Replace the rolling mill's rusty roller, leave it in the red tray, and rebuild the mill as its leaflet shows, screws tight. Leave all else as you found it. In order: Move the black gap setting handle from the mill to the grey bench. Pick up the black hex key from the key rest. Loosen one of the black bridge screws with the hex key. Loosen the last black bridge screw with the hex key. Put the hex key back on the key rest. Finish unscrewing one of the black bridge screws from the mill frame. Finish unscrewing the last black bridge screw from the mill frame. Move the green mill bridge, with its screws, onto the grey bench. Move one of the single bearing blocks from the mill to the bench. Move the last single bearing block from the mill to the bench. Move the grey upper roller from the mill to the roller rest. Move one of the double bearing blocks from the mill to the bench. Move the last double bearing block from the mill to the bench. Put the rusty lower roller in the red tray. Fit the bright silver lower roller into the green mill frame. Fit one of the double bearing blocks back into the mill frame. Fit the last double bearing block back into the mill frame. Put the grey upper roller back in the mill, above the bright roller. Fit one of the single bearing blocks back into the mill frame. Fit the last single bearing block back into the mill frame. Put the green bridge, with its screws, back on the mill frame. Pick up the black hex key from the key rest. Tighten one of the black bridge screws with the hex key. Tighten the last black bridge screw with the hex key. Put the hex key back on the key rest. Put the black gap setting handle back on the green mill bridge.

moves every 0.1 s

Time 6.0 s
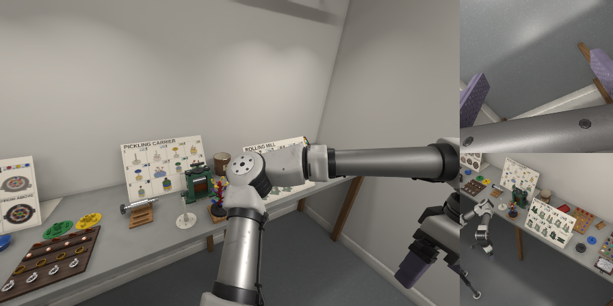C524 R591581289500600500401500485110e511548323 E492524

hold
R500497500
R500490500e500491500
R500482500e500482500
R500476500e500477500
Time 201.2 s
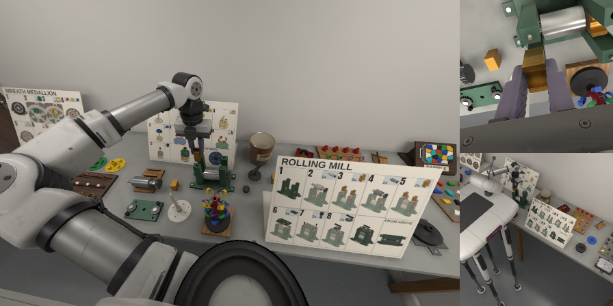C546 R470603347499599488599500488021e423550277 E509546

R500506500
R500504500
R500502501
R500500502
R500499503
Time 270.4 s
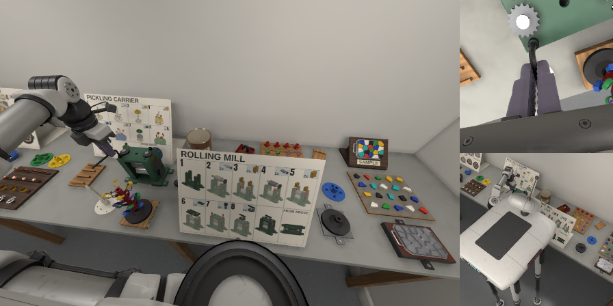C546 R395599342498600505596504471005e418548252 E509546

R500500500500493500500
R500500500501497500500
R499500499501503500500
R498500500500509500500
R498500500500511500500
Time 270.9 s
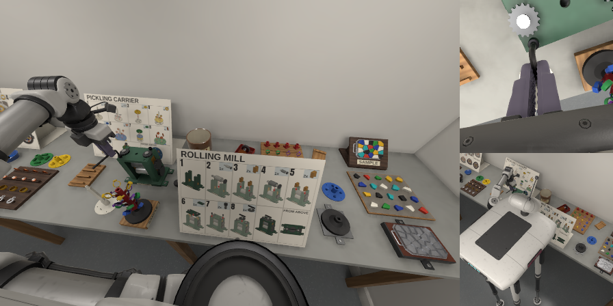C546 R394599342498600506595503470005e418548251 E509546

R499501500500504501500
R501502500500495501500
R501502500500494500500
hold
R500501500
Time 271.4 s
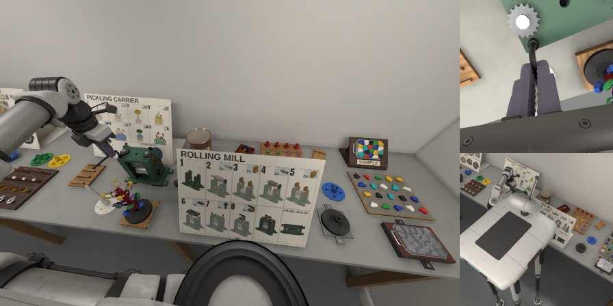C546 R394600342498600506595504470005e418548251 E509546

hold
hold
hold
R500501500499500500511
hold
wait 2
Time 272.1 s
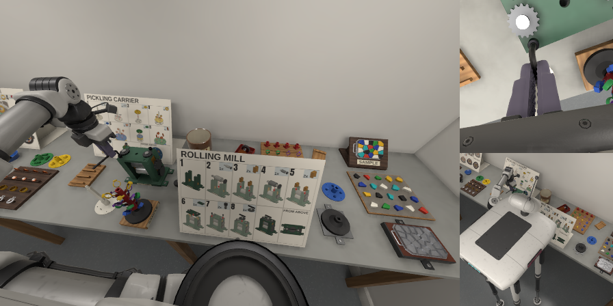C546 R394600342498600505595504470005e418548252 E509546

hold
hold
R500498500
R501491499
R504485497
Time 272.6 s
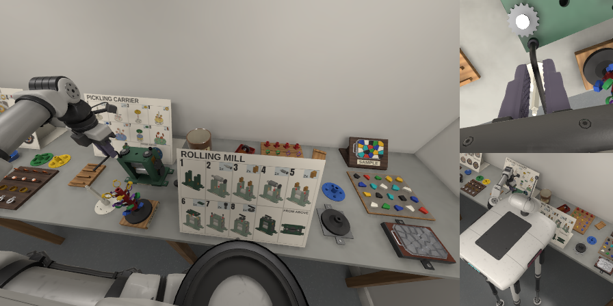C546 R395599342498600505595504470016e418547252 E509546

R511487490498500499500
R518496484496500498500
R515507485496500498500
R508516490497500499484
R502521495
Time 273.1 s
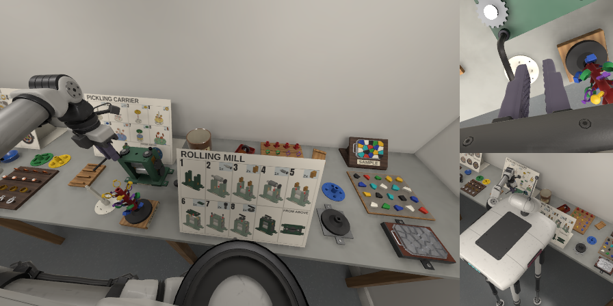C546 R401599336500600500595500470016e418546247 E509546

R499519498
R499511499
R499504500
hold
R500500500
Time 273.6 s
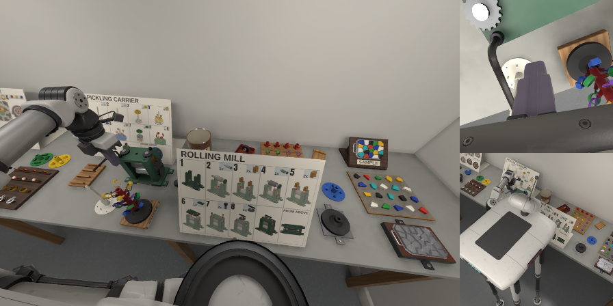C546 R401604335500600500595500470000e417548247 E509546

hold
hold
R484500500500502500500
R468500502500505500500
R462501514500507500500
R465501529500508500500
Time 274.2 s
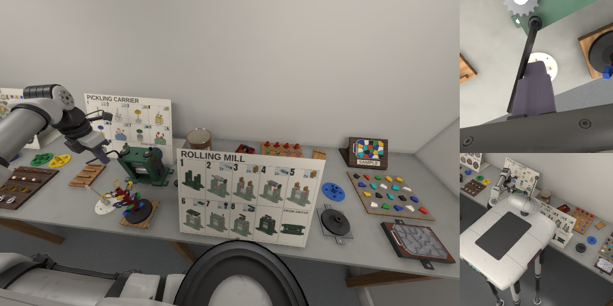C546 R388604339500600500593500463000e417551252 E509546

R481501542500508500500
R499501548500508500500
R521500542500509501500
R537500530500509501500
R546499509501509501500
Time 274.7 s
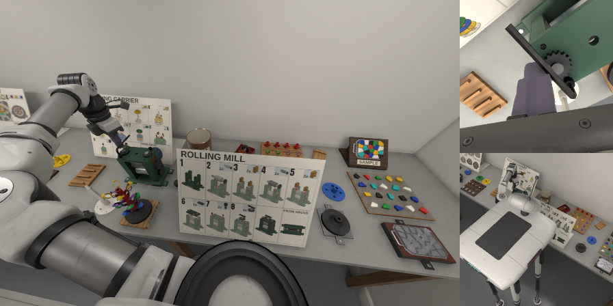C546 R395604358500600499586500449000e420553272 E509546

R546499489501508500500
R534499468500508500500
R519499456500508500500
R497499453500508500500
R477499458500508499500
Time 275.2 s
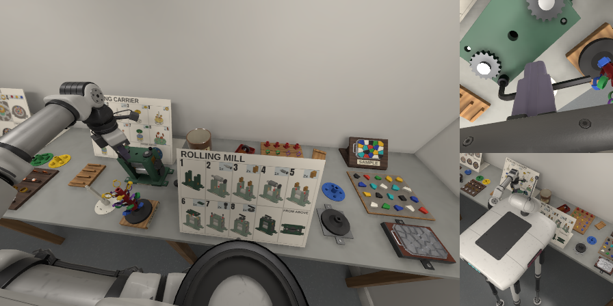C546 R405604341499600500577501437000e417550253 E509546

R460500474500509499500
R453501493499509499500
R457501516499508499500
R467501533500508500500
R486501545500508501500
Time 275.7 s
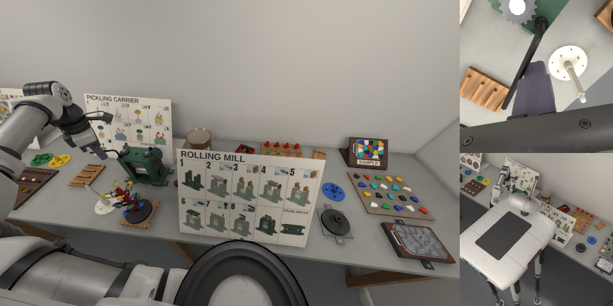C546 R385604345501600500567499425000e416554258 E509546

R507501548500508501500
R528500539500509501500
R541500524500509501500
R546499502501508501500
R544499482501508500500
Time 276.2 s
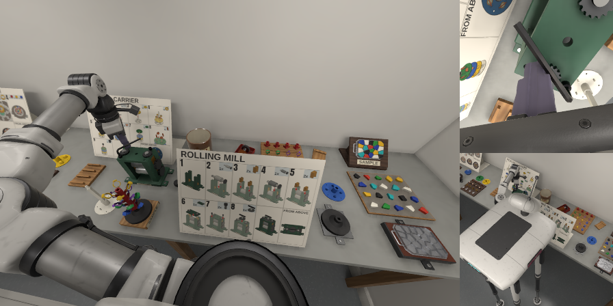C546 R402604356500600500554500416000e419554270 E509546

R529498463500508500500
R511499454500508500500
R489500454500509499500
R471500462499509499500
R457500480499508499500
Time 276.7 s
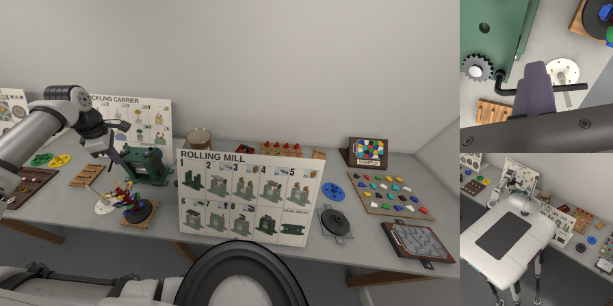C546 R399604336500600500540500408000e416553248 E509546

R452500501500508499500
R460501523500508500500
R473501538500508500500
R494501547500509500500
R513501546500509501500
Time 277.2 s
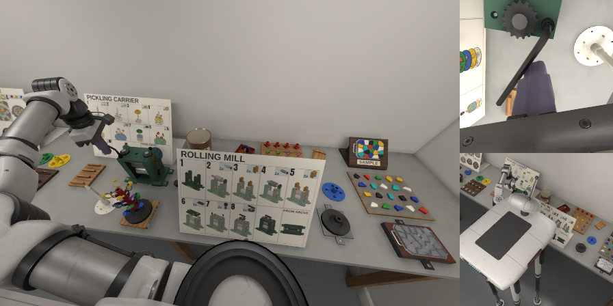C546 R386604352501600500525500403000e417557266 E509546

R533500534500508501500
R544499517500508501500
R546499495500508501500
R540499475500508501500
R523499459501509500500
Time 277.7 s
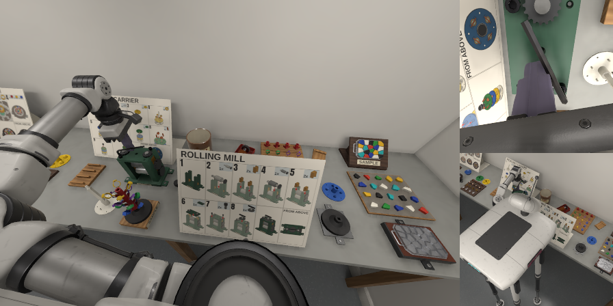C546 R407604352499600500510500401000e417555265 E509546

R504499452500509499500
R482500456500508499500
R465501467500508499500
R455501488500508499500
R453500508499508499500
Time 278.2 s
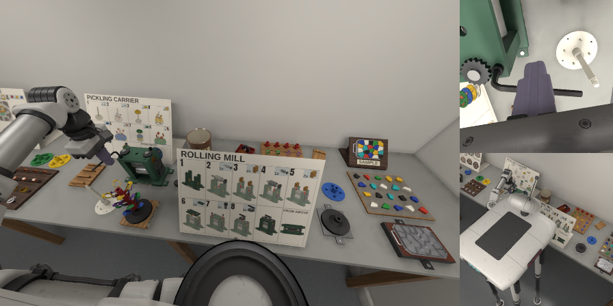C546 R393604337501600501495501400000e415557248 E509546

R464501529499509500500
R479501542500509501500
R501501548500508501500
R520500544500508501500
R537500529500508501500
